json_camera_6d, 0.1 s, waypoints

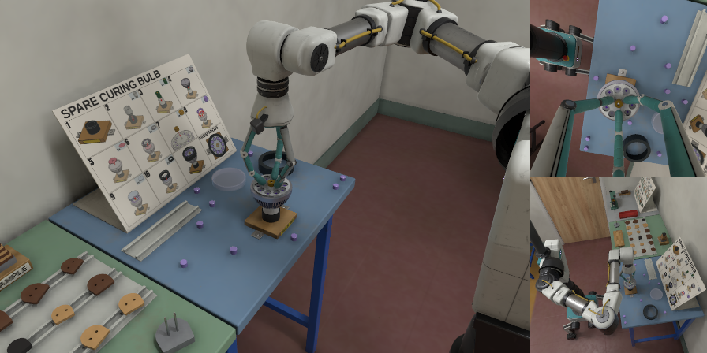R 14 6 906, 0 82 57, -63 -44 64, 22, tips 0 -18 200, 15 9 200, -15 9 200. Base. Camera 644, 0 -82 -57
{"arm": {"position": [0.014, 0.006, 0.906], "rotation": [-0.774, 0.360, -0.522, -0.634, -0.442, 0.635], "gripper": 0.022, "thumb": [0.000, -0.018, 0.200], "index": [0.015, 0.009, 0.200], "middle": [-0.015, 0.009, 0.200]}, "base": [0.000, 0.000, 0.000]}

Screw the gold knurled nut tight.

{"arm": {"position": [0.013, 0.007, 0.907], "rotation": [-0.653, 0.430, -0.624, -0.758, -0.372, 0.536], "gripper": 0.011, "thumb": [0.000, -0.011, 0.200], "index": [0.010, 0.006, 0.200], "middle": [-0.010, 0.006, 0.200]}, "base": [0.000, 0.000, 0.000]}
